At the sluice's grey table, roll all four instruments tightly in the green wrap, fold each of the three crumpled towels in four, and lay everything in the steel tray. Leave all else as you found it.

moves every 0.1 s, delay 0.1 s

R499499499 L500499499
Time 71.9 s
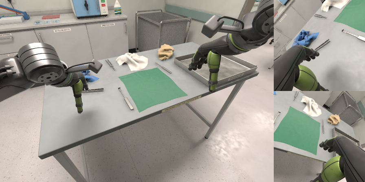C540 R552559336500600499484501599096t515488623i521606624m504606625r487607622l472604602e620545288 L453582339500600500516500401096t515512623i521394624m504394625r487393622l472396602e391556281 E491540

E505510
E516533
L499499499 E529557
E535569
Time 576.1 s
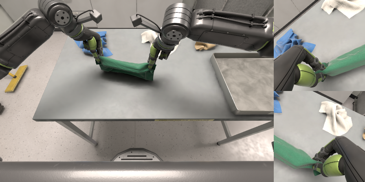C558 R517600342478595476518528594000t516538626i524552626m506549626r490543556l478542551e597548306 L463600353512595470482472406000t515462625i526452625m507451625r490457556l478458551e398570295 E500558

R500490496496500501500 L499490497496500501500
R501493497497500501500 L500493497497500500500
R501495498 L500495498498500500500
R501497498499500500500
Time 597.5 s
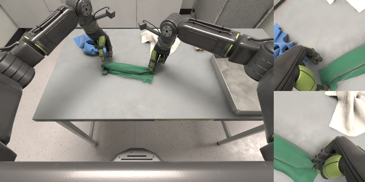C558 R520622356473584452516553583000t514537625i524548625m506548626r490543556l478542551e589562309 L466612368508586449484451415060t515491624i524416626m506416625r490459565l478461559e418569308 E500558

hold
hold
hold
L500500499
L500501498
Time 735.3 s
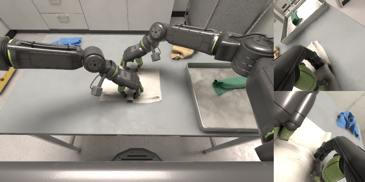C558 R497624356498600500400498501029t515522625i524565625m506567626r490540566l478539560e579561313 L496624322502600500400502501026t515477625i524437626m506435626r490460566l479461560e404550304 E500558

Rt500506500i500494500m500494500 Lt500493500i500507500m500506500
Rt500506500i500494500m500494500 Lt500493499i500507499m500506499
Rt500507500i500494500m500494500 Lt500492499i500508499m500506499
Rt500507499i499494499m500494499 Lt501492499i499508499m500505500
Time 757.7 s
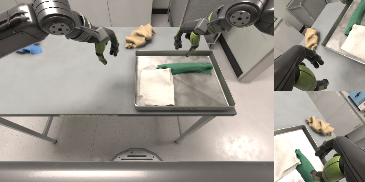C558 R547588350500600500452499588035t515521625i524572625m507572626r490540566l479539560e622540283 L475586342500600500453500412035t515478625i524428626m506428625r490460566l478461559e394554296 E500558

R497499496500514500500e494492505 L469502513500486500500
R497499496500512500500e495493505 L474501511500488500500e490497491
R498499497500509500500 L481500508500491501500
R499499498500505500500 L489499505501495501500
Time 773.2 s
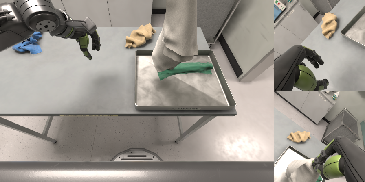C558 R525523338500600500500500600000t514538624i523542622m507548626r490543556l478542551e594504292 L461587348500600500474500403035t515478625i524428626m506428625r490460566l478461559e388554289 E500558

hold
hold
hold
hold
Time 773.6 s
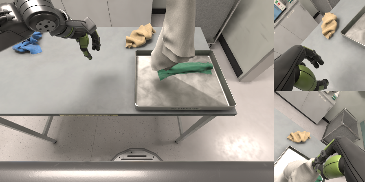C558 R525523338500600500500500600000t514538624i523542622m507548626r490543556l478542551e594504292 L461587348500600500474500403035t515478625i524428626m506428625r490460566l478461559e388554289 E500558

hold
hold
hold
hold
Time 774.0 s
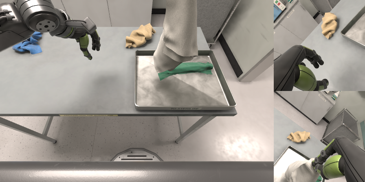C558 R525523338500600500500500600000t514538624i523542622m507548626r490543556l478542551e594504292 L461587348500600500474500403035t515478625i524428626m506428625r490460566l478461559e388554289 E500558

hold
hold
hold
hold
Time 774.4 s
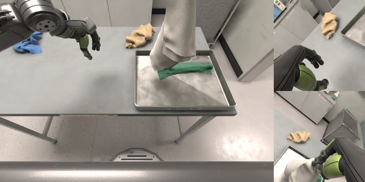C558 R525523338500600500500500600000t514538624i523542622m507548626r490543556l478542551e594504292 L461587348500600500474500403035t515478625i524428626m506428625r490460566l478461559e388554289 E500558

hold
hold
hold
hold
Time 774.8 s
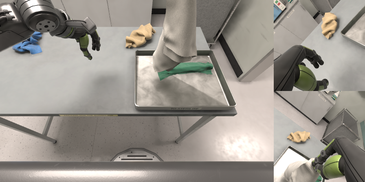C558 R525523338500600500500500600000t514538624i523542622m507548626r490543556l478542551e594504292 L461587348500600500474500403035t515478625i524428626m506428625r490460566l478461559e388554289 E500558

hold
hold
hold
hold
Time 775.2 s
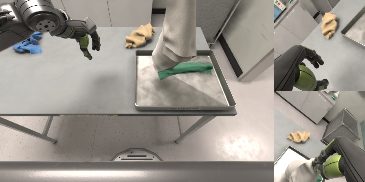C558 R525523338500600500500500600000t514538624i523542622m507548626r490543556l478542551e594504292 L461587348500600500474500403035t515478625i524428626m506428625r490460566l478461559e388554289 E500558

hold
hold
hold
hold
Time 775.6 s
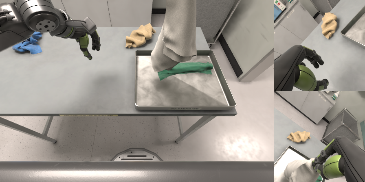C558 R525523338500600500500500600000t514538624i523542622m507548626r490543556l478542551e594504292 L461587348500600500474500403035t515478625i524428626m506428625r490460566l478461559e388554289 E500558

hold
hold
hold
hold
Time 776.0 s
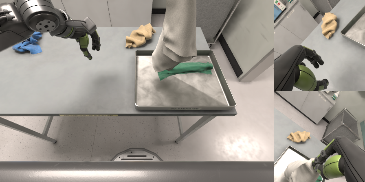C558 R525523338500600500500500600000t514538624i523542622m507548626r490543556l478542551e594504292 L461587348500600500474500403035t515478625i524428626m506428625r490460566l478461559e388554289 E500558

hold
hold
hold
hold
B501505500
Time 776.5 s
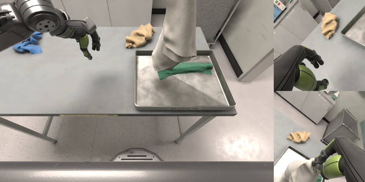C558 R525523338500600500500500600000t514538624i523542622m507548626r490543556l478542551e594504292 L461587348500600500474500403035t515478625i524428626m506428625r490460566l478461559e388554289 E500558

B503514500
B505524500
B507534500
B508542500
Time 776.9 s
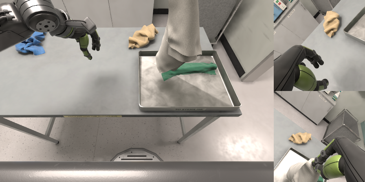C558 R525523339500600500500500600000t514538624i523542622m507548626r490543556l478542551e594504292 L460587349500600500474500403035t515478625i524428626m506428625r490460566l478461559e388554289 E500558

B510549500
B511554500
B512558500
B512560501
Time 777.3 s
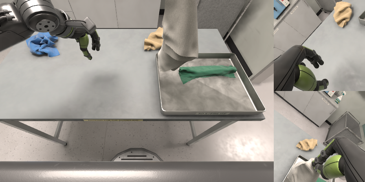C558 R525523338500600500500500600000t514538624i523542622m507548626r490543556l478542551e596504292 L460587348500600500474500403035t515478625i524428626m506428625r490460566l478461559e391554289 E500558

B512560501
B512558500
B511555500
B510551500
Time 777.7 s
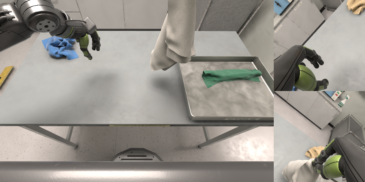C558 R526523338500600500500500600000t514538624i523542622m507548626r490543556l478542551e597504292 L461588348500600500474500403035t515478625i524428626m506428625r490460566l478461559e391554288 E500558

B509545500
B508537500
B506528500
B504519500
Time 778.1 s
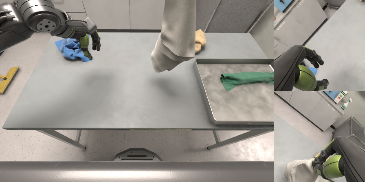C558 R526523338500600500500500600000t514538624i523542622m507548626r490543556l478542551e597504292 L461588348501600500474500403035t515478625i524428626m506428625r490460566l478461559e391554289 E500558

B502509500
hold
hold
hold
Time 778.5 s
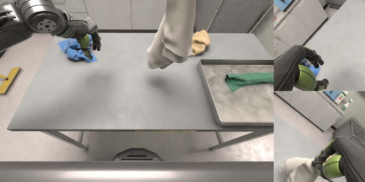C558 R526523338500600500500500600000t514538624i523542622m507548626r490543556l478542551e595505292 L461587348500600500474500403035t515478625i524428626m506428625r490460566l478461559e388554290 E500558

R498499499
hold
hold
hold
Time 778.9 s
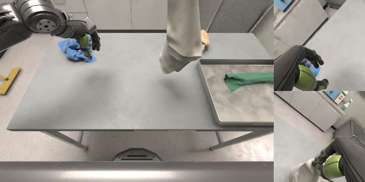C558 R525523338500600500500500600000t514538624i523542622m507548626r490543556l478542551e594504292 L461587348500600500474500403035t515478625i524428626m506428625r490460566l478461559e388554289 E500558

hold
hold
R501501496
R500504492 L500499498
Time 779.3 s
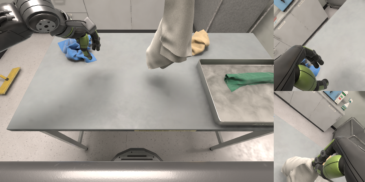C558 R525523338500600500500500600000t514538624i523542622m507548626r490543556l478542551e593504292 L460587348500600500474500403035t515478625i524428626m506428625r490460566l478461559e388554289 E500558

R501508486 L500499497500501500500
R501511480 L500499496
R502514476 L500499495500501500500
R501517474 L500500495500501500500
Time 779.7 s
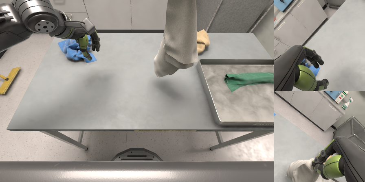C558 R526527332500600500500500600000t514538624i523542622m507548626r490543556l478542551e596505291 L460587347500600499473500404035t515478625i524428626m506428625r490460566l478461559e387554289 E500558

R501520475 L501500495500501500500
R501522479 L501500495500501500500
R501524486 L500499495500502500500
R501527493e506508501 L500499495
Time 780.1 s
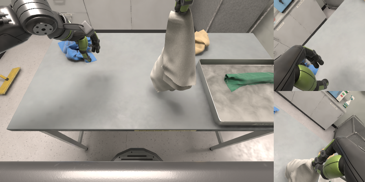C558 R526536322500600501500499600000t514538624i523542622m507548626r490543556l478542551e600508290 L460588346500600499471500404035t515478625i524428626m506428625r490460566l478461559e386554288 E500558

R500529500 L500500495500501500500
R500530505 L499500495500501500500
R501529510 L499499496
R501527514500501500500 L500499495500501500500
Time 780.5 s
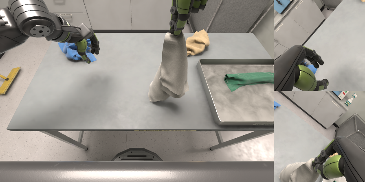C558 R526550323500600500500500600000t514538624i523542622m507548626r490543556l478542551e602512292 L460588344500600499470500405035t515478625i524428626m506428625r490460566l478461559e385554286 E500558

R500524519 L500500495500502500500
R500523522 L500500495
R501522524 L500499495501501500500
R501521524 L500499495501501501500
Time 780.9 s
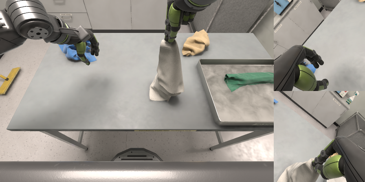C558 R526561332500600500500500600000t514538624i523542622m507548626r490543556l478542551e602519296 L460588342500600499468500405035t515478625i524428626m506428625r490460566l478461559e384554285 E500558

R501521524e498510506 L500499495500502500500
R501521524 L500499495
R501522523 L500500495500501500500
R501523522 L500500495
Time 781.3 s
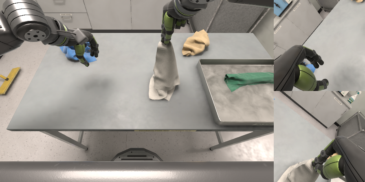C558 R526571343500600500500500600000t514538624i523542622m507548626r490543556l478542551e602525299 L459588340500600500466500406035t515478625i524428626m506428625r490460566l478461559e383554284 E500558

R501524522 L500500495500501500500
R501524522 L500499495500502500500
R500524522 L500499495
R500524521 L500499494500501500500
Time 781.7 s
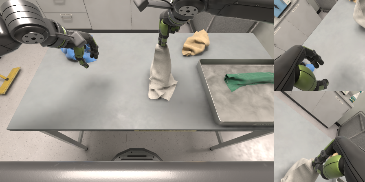C558 R526582353500600500500500600000t514538624i523542622m507548626r490543556l478542551e600531302 L459589339500600500464500407035t515478625i524428626m506428625r490460566l478461559e383554283 E500558

R501523521 L500500494500501500500
R501523521 L500500495500502500500
R501523521e491511507 L500500495
R501522520e492509506 L500499495500501500500
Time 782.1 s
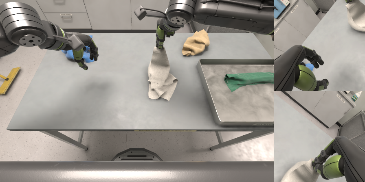C558 R526592363500600499500501600000t514538624i523542622m507548626r490543556l478542551e597538305 L459589337500600500462500408035t515478625i524428626m506428625r490460566l478461559e382554281 E500558

R501521518 L500499495500501500500
R501521517 L500499495
R501521517 L500500495500502500500
R501521517 L500499495
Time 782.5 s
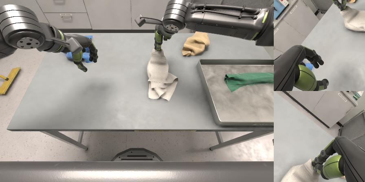C558 R526603371500600499500501600000t514538624i523542622m507548626r490543556l478542551e594543308 L459589335500600500461500408035t515478625i524428626m506428625r490460566l478461559e381554280 E500558

R501520517 L500499495500501500500
R501519516 L500499495500501501500
R501517514 L500500496
R501515512 L500500496500501500500
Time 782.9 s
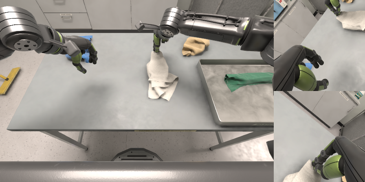C558 R526612379500600499500501600000t514538624i523542622m507548626r490543556l478542551e590549310 L458590333500600500459500409035t515478625i524428626m506428625r490460566l478461559e380554279 E500558

R500510508
R500506505 L501498497
L501498498
hold
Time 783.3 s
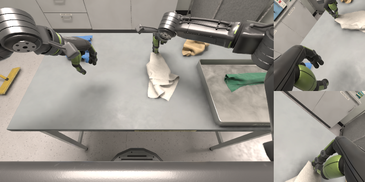C558 R526616382500600500500500600000t514538624i523542622m507548626r490543556l478542551e587552311 L458590332500600500458500409035t515478625i524428626m506428625r490460566l478461559e380554278 E500558

R501499499
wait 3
L502499499
hold
hold
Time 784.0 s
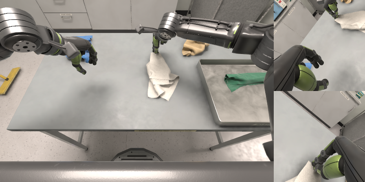C558 R526616382499600500500500600000t514538624i523542622m507548626r490543556l478542551e587552311 L459590332500600500458500409035t515478625i524428626m506428625r490460566l478461559e380554278 E500558

hold
L504500497t500502500i500498500m500497500
L508502496
L515504494501499500500t500502500m500498500
L521506492501498500500
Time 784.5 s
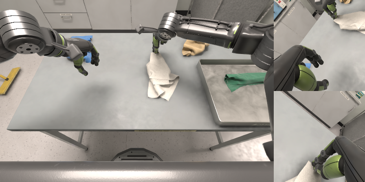C558 R526616382500600500500500600000t514538624i523542622m507548626r490543556l478542551e587552311 L461591332500600500458500409039t515480625i524426626m506426625r490460566l478461559e381555279 E500558

L526508489500497500500
L528509488500497500500
L530509487500497500500e523505526
Re498496501 L530510487500496500500e526504527
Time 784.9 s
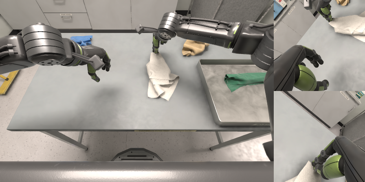C558 R526616382500600500500500600000t514538624i523542622m507548626r490543556l478542551e587552311 L472595327500600500462500407040t515480625i524426626m506426625r490460566l478461559e387558288 E500558

L530509487500496500500
L530509487500497500500
L531510487500497500500
L530510487500497500500
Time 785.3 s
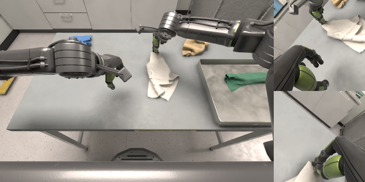C558 R526616382499600500500500600000t514538624i523542622m507548626r490543556l478542551e587551311 L485599322500600500467500406040t515480625i524426626m506426625r490460566l478461559e399560299 E500558

L530510488500497500500
L529509488500497500500
L526508489500497500500
L522507490500498500500
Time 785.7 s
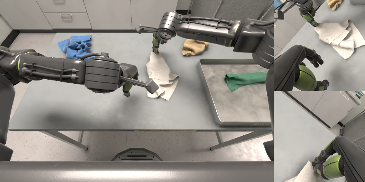C558 R526616382499600500500500600000t514538624i523542622m507548626r490543556l478542551e586551311 L498603317500600500472500404040t515480625i524426626m506426625r490460566l478461559e414565308 E500558

L515505493500498500500
L509503496
L504501497
hold
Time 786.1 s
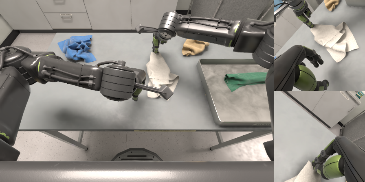C558 R526616382499600500500500600000t514538624i523542622m507548626r490543556l478542551e586551311 L504606315500600500474500403040t515480625i524426626m506426625r490460566l478461559e424568311 E500558

hold
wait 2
L499499499
L498499499
hold
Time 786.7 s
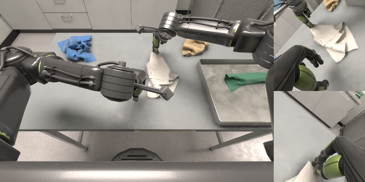C558 R526616382499600500500500600000t514538624i523542622m507548626r490543556l478542551e586551311 L503606315500600500474500403040t515480625i524426626m506426625r490460566l478461559e424568311 E500558

hold
hold
R501496499
R502493498
R503489497
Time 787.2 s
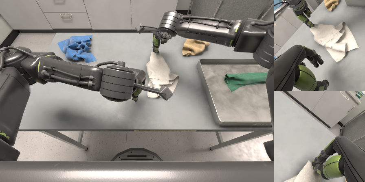C558 R526615382499600500500500600000t514538624i523542622m507548626r490543556l478542551e587550311 L503606315500600500474500403040t515480625i524426626m506426625r490460566l478461559e424568311 E500558

R504486497
R506482496
R507480496
R507479496
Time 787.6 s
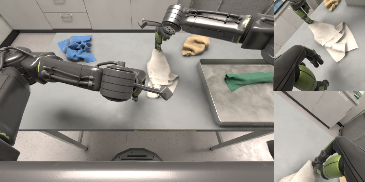C558 R529609381499600500500500600000t514538624i523542622m507548626r490543556l478542551e589548310 L503606315500600500474500403040t515480625i524426626m506426625r490460566l478461559e424568311 E500558

R508478496
R508478496
R507479496
R507479496
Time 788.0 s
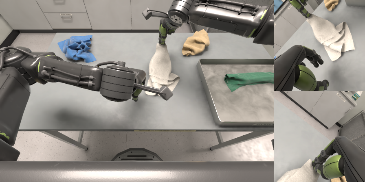C558 R532600380499600500500500600000t514538624i523542622m507548626r490543556l478542551e593544308 L503606315500600500474500403040t515480625i524426626m506426625r490460566l478461559e424568311 E500558

R507479496e505487496
R506481496e505489496
R505484497
R503488498
